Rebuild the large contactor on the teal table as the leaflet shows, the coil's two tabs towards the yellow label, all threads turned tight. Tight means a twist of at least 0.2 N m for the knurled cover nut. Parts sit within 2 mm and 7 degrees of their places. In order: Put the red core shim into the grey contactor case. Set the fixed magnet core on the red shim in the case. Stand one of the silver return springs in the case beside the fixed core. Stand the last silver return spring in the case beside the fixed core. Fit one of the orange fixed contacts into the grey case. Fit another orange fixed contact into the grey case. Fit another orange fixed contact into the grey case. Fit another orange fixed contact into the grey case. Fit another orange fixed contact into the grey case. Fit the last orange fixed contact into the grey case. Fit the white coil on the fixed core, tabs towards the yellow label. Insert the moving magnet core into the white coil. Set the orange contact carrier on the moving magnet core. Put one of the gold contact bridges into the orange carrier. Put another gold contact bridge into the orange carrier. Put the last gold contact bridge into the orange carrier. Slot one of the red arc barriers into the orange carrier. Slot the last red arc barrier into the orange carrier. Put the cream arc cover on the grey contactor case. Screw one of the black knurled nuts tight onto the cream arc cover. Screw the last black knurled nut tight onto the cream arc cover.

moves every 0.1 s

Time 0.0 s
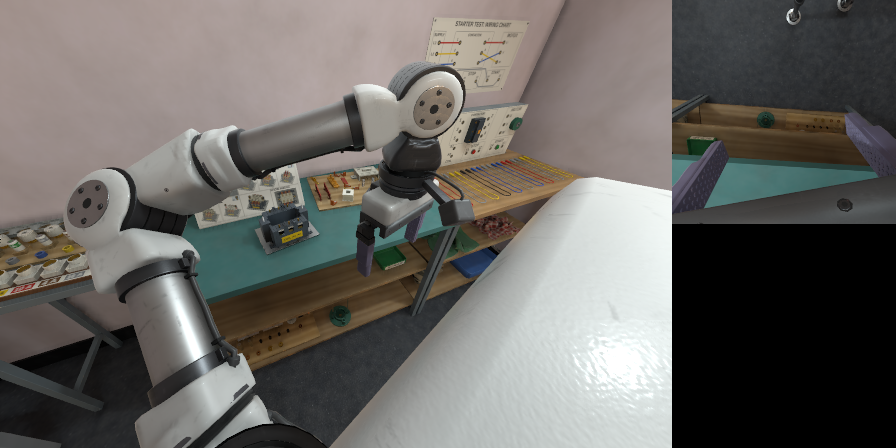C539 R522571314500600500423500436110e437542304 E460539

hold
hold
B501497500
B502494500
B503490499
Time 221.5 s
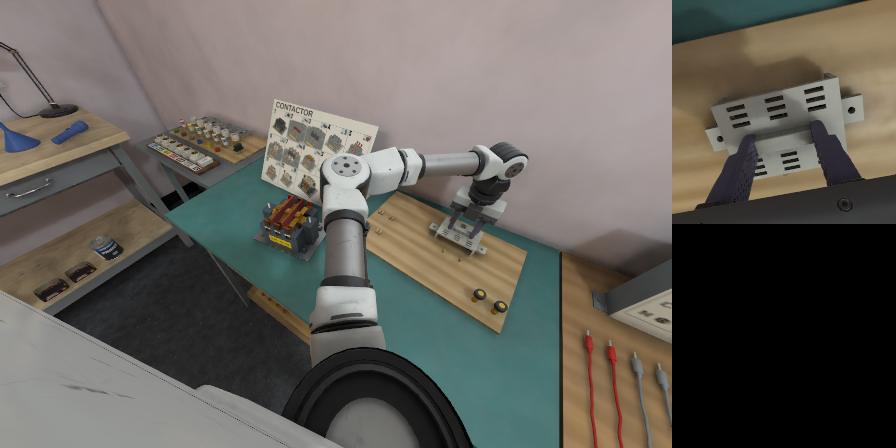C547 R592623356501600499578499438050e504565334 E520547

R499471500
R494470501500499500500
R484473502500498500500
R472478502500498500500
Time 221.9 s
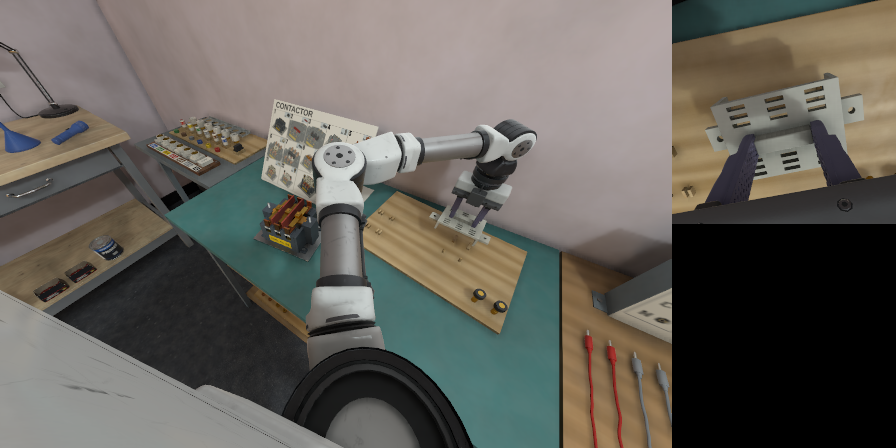C547 R589613356501600499579499439050e501559333 E520547

R460481503500498500500
R452484504500497500500
R448487504500497500500
R447490503499497501500
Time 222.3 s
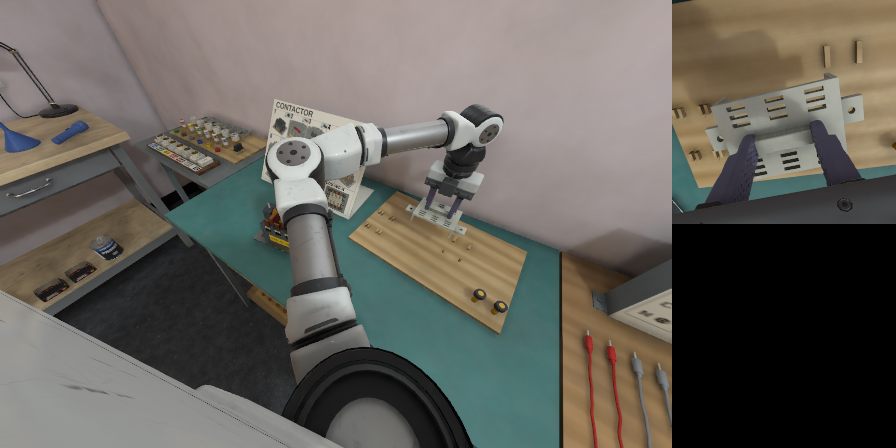C547 R567605358501600500582499442050e484555330 E520547

R447491504499497501500e456500485
R447492504
R446493504500498500500
R446493504500497500500
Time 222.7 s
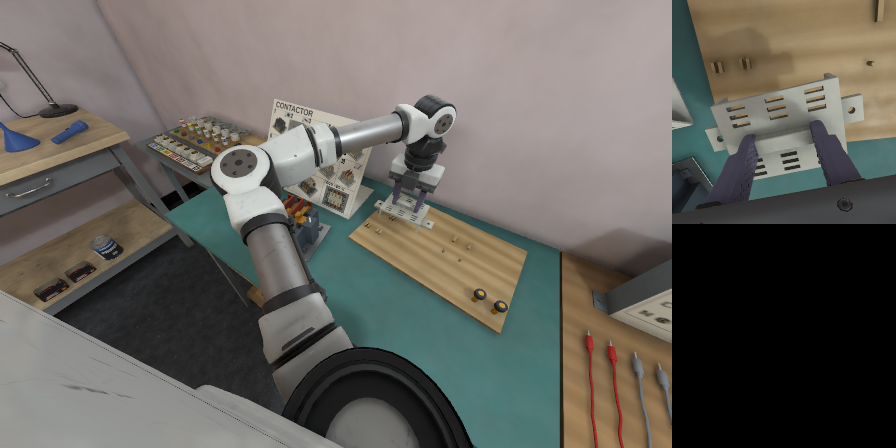C547 R547602360501600500583499444050e465555322 E520547

R446494504500497500500
R447495504500498501500
R446495504500498501500
R446495504500497500500
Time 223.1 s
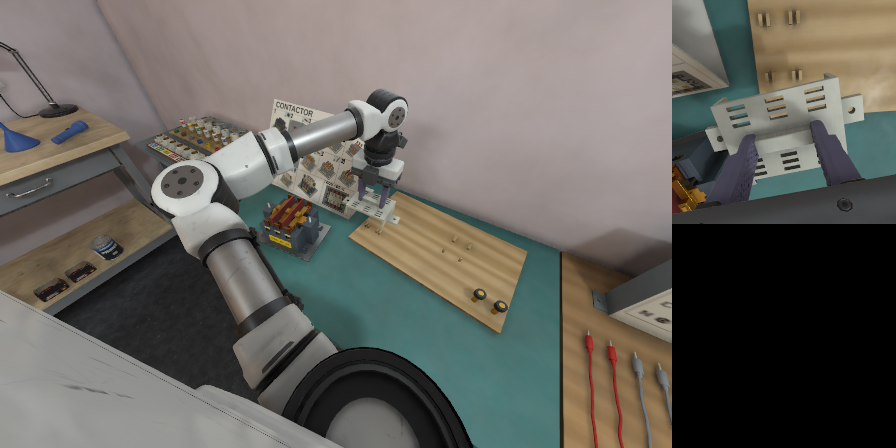C547 R521600362501600500585500448050e449555312 E520547

R446495504500497500500
R446496504500497500500
R446497504500497501500e476508476
R446498504e479507477
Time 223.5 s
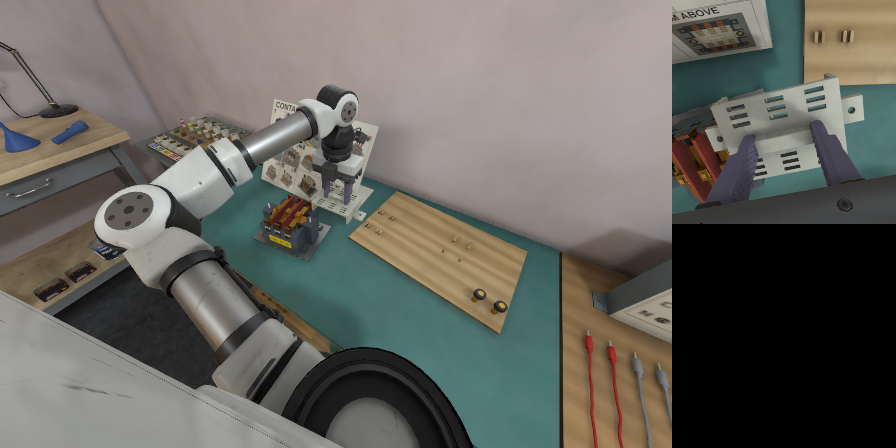C547 R498598364501600500588500452050e437557301 E520547

R446498504499498500500
R448498505500497500500e484494474
R452499504500497500500e489487477
R458501503500497501500e491491481
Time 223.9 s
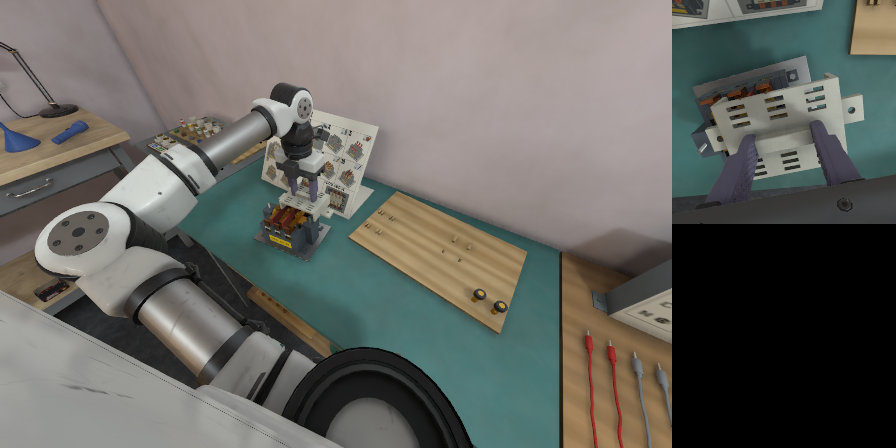C547 R477598365501600500589499455050e430556291 E520547

R464503502
R473505502500498500500
R482507502
R491506501
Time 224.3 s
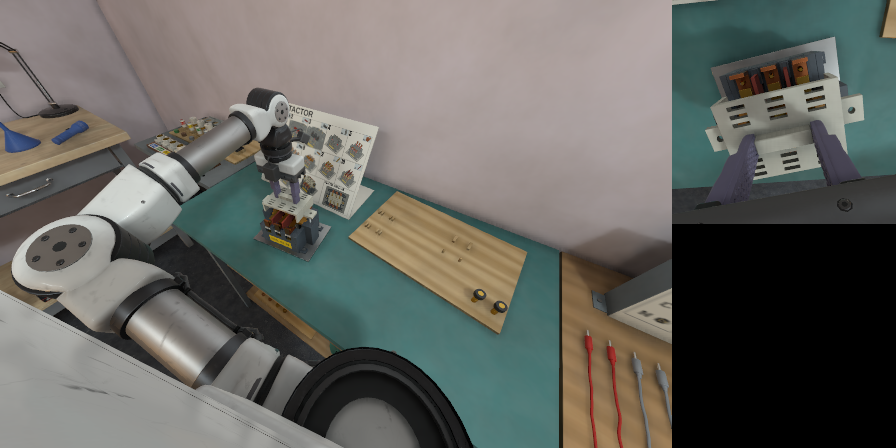C547 R467600366501600500590499457050e428557286 E520547

R497503500
hold
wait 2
R500500500
R500502499
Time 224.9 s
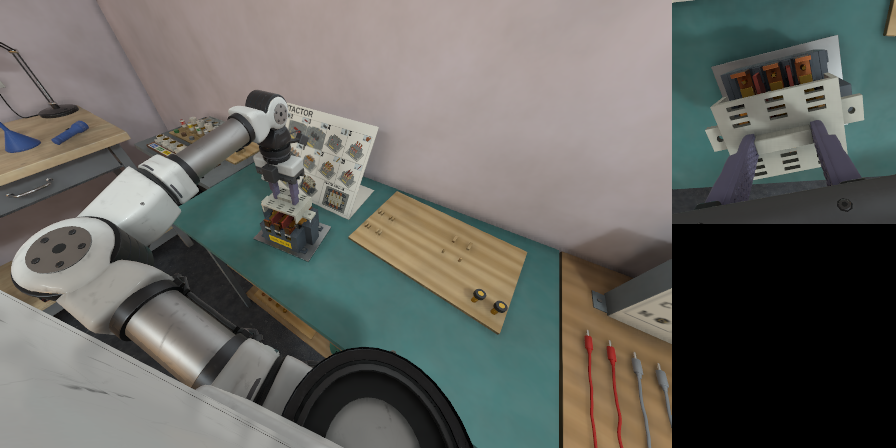C547 R466601366501600500590499457050e427557286 E520547

R500503499
R500502500
R500501500
R500502500
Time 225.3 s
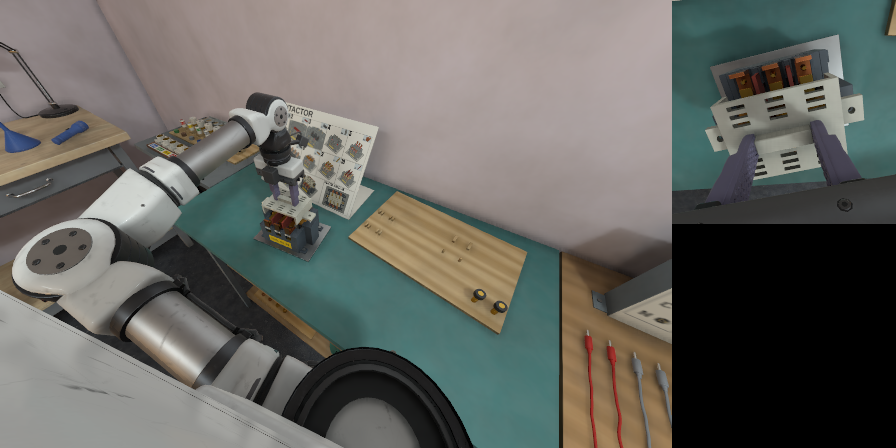C547 R466603366501600500590499457050e427558286 E520547

R500502500
R500503500
R500504500
R500504499
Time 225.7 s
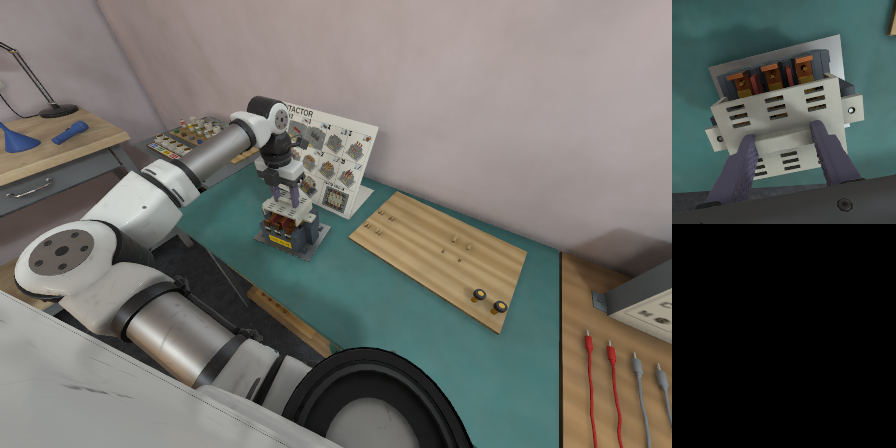C547 R466604366501600500590499457050e427559286 E520547

R500504500
R500504500
R500504500
R500504500
